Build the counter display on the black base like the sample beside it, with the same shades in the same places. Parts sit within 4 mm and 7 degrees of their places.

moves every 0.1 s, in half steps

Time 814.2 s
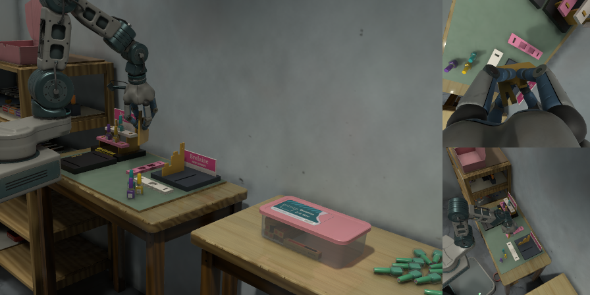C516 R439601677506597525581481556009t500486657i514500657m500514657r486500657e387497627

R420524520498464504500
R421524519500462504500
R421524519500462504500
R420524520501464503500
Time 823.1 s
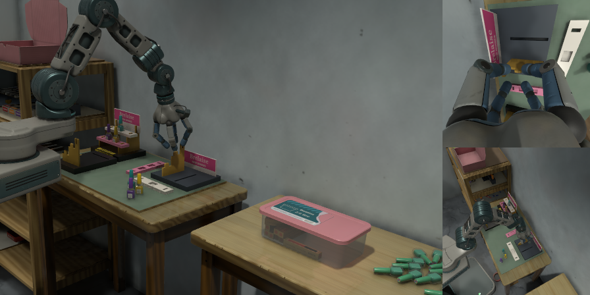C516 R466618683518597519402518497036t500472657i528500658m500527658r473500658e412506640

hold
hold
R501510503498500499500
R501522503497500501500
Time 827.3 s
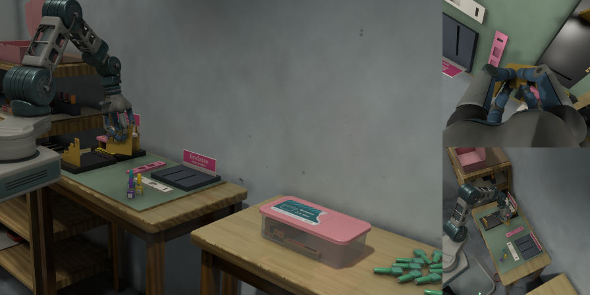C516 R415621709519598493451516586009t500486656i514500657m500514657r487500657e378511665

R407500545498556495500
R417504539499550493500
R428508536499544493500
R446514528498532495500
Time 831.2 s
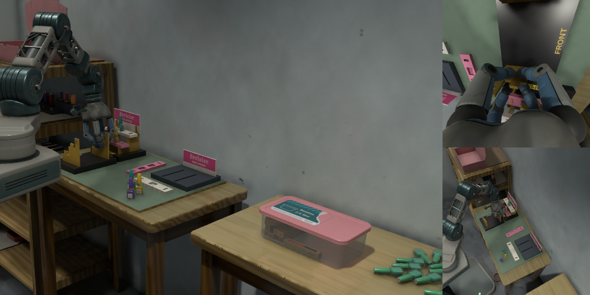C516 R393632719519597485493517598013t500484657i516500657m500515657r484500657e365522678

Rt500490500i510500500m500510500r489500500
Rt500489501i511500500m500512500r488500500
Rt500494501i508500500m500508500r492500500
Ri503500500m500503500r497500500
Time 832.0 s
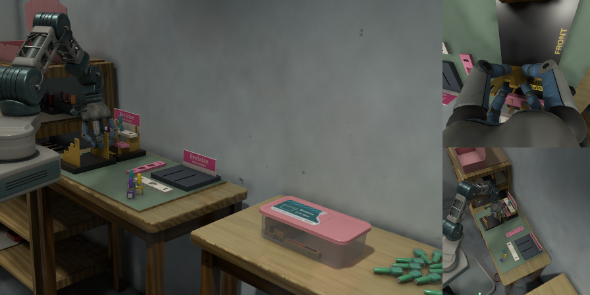C516 R393632719519597485493517598033t500474658i526500657m500526657r474500657e365522678

hold
hold
R500484500t500498500i503500500m500502500r497500500
R497468501t500486500i514500500m500514500r485500500
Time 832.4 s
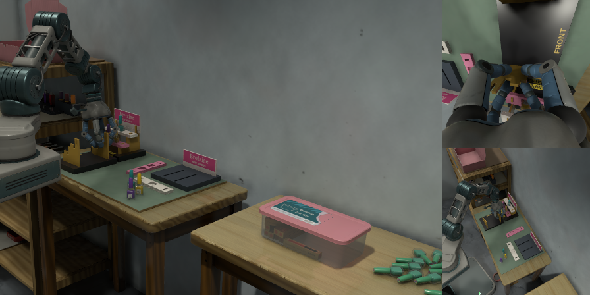C516 R393630719519597485493517598035t500473658i527500657m500527657r473500657e365522677

R496448503t500480500i520500500m500520500r480500500
R498436504
R504428502502500501500
R513426498501500503500
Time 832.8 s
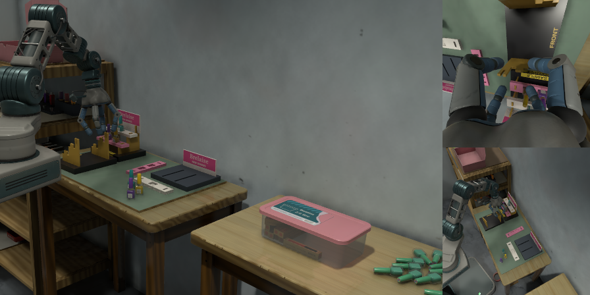C516 R393619720519597486493516598071t500455658i544500658m500545657r456500657e363516672

R533430490502500505500
R553442483505500507500
R574474472507500508500
R588508464508500511500
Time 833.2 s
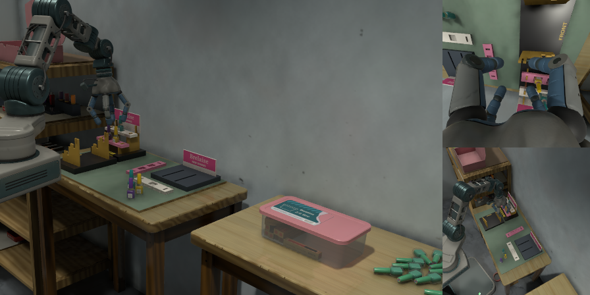C516 R405608716514599490492512599073t500454658i546500657m500546657r454500657e370510665

R594532462508500511500
R594540462508500511500
R589544462509500509500
R588548464509500509500
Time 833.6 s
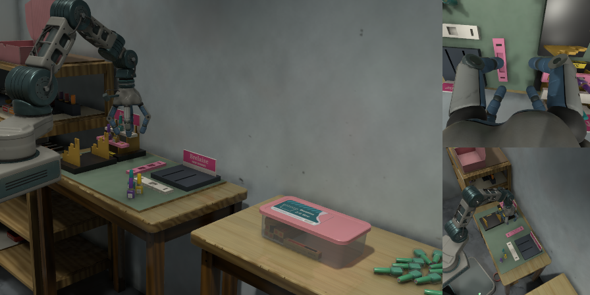C516 R424616708506600495491505599073t500454658i546500657m500546657r454500657e385511662

R581556464509500509500
R571564470507498508500
R551566478506500506500
R533562486504500505500
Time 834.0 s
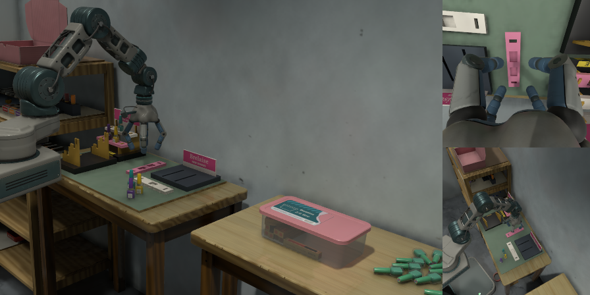C516 R438630703500600499490501600073t500454658i546500657m500546657r454500657e400517662

R517546493
R508530498
R501516498
hold
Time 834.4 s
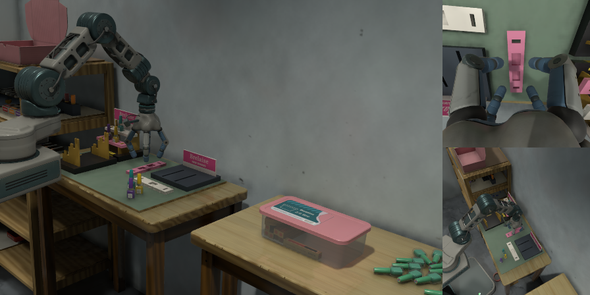C516 R439636702500600500490500600073t500454658i546500657m500546657r454500657e405520663

R500502500
hold
hold
hold
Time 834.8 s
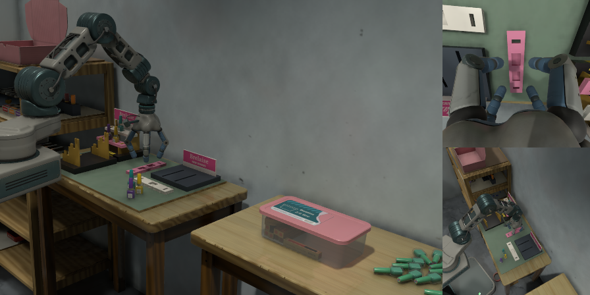C516 R439636702500600500490500600073t500454658i546500657m500546657r454500657e405521664

R500512500
R500528500
R500542500
R500546500
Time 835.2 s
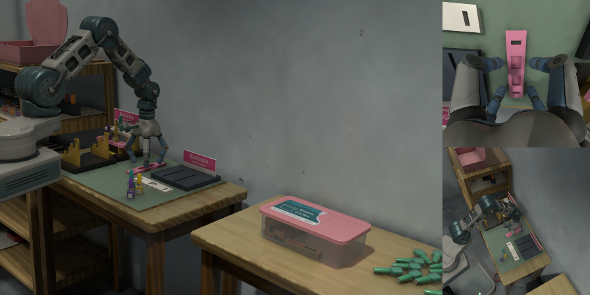C516 R439642702500600500490500600073t500454658i546500657m500546657r454500657e406523665

R500536500
R500522500e499516506
R500510500
hold
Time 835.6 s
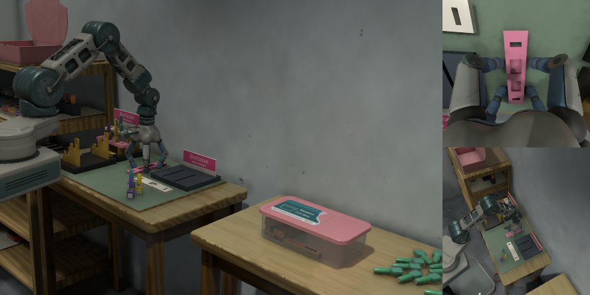C516 R439647702500600500490500600073t500454658i546500657m500546657r454500657e407527667

R500502500
hold
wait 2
Rt500505500i495500500m500495500r505500500
hold
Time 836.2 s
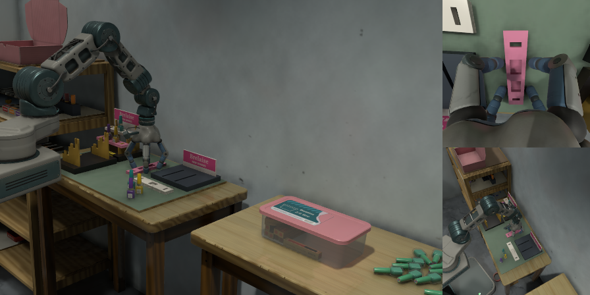C516 R439647702500600500490500600072t500455658i545500657m500545657r455500657e407527667

Rt500505500i495500500r505500500
Rt500505500i495500500m500495500r505500500
Rt500505500i495500500m500496500r505500500
Rt500506500i495500500m500496500r505500500
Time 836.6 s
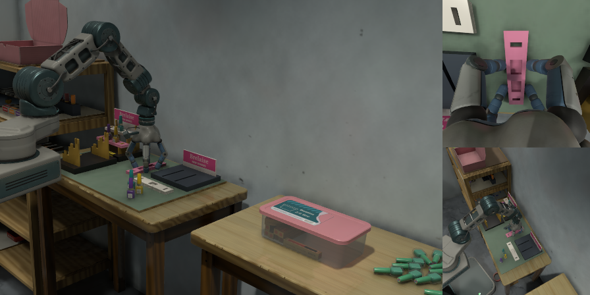C516 R439647702500600500490500600059t500461658i539500658m500539657r461500658e407527667

Rt500501500i499500500m500499500r501500500
Rt500505498i493500498m500493498r507500498
Rt500509497i486500496m500487496r513500496
Rt500512496i482500494m500482494r518500494
R500492500
R500476500
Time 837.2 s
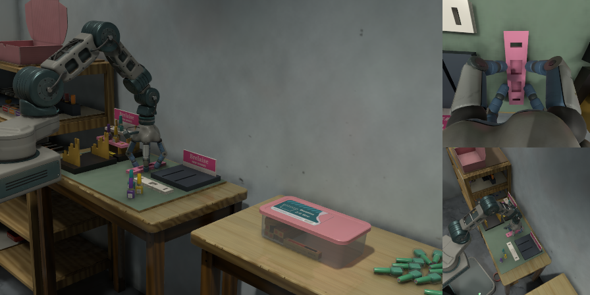C516 R439646702500600500490500600055t500463657i537500657m500537657r464500657e407527667

R500458500
R498442499
R495430502
R490424501500500500500
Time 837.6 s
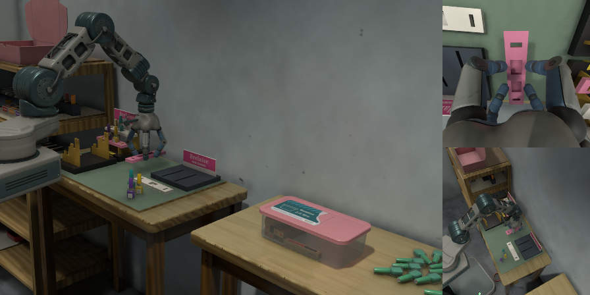C516 R438633703500600500490500600055t500463657i537500657m500537657r464500657e403520663

R485422503
R479422505
R468424508
R455426512
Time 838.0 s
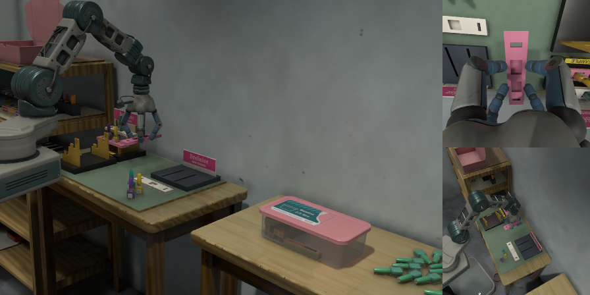C516 R433617704500600500490500600055t500463657i537500657m500537657r464500657e396512658

R437438516
R419456519
R406474522
R398490524500502500500
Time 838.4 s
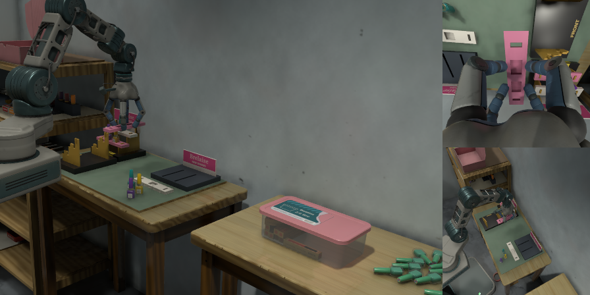C516 R415608708500600500490500600055t500463657i537500657m500537657r464500657e383506655

R395500525
R395502525
R395504525499500502500
R396504523
